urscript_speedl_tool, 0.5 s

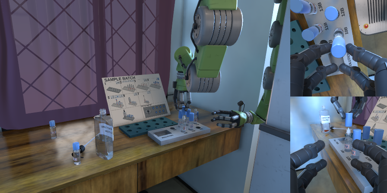R 367 356 934, -99 0 -15, -15 0 99, 43, tips 19 -29 146, 18 30 146, -18 29 147, -18 -29 147. L 184 300 939, 0 100 0, 24 0 -97, 19, tips 18 17 147, 18 -18 147, -18 -9 143, -18 9 143. Base. Camera 1206, 0 25 97, 100 -1 0

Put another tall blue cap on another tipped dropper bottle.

speedl(in_tool([0.000, 0.000, 0.000, 0.00, 0.00, 0.00]), a=5) # right
rq_move(170) # right
set_thumb([0.000, 0.000, 0.000]) # right
set_index([0.000, 0.000, 0.000]) # right
set_middle([0.000, 0.000, 0.000]) # right
set_ring([0.000, 0.000, 0.000]) # right
speedl(in_tool([0.002, 0.001, 0.057, 0.04, 0.03, 0.00]), a=5) # left
rq_move(245) # left
set_thumb([0.000, 0.000, 0.000]) # left
set_index([0.000, -0.002, 0.001]) # left
set_middle([0.000, 0.000, 0.001]) # left
set_ring([0.000, 0.000, 0.001]) # left
set_base([0.000, 0.000, 0.000])
